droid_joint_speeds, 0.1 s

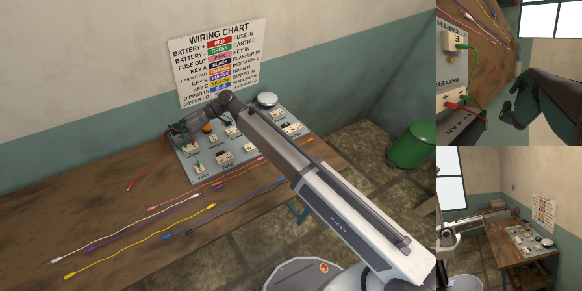R joints -13 95 264 58 -73 -136, 823 338 177, 61 46 -64, -57 82 5, 4, tips 18 31 104, 18 64 105, 6 36 87, -9 32 78, -18 32 70. Torso joints 552. Base. Camera 156 440 841, 61 -23 -76, -39 -92 -3

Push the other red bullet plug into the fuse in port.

[0.00, 0.00, 0.000, 0.00, 0.00, 0.00, 0.96, 0.000, 0.000, 0.000, 0.000, 0.000, 0.000, 0.000, 0.000, 0.000, 0.000, 0.000, 0.000, 0.000, 0.000, 0.000, 0.000, 0.052, 0.198, 0.00]
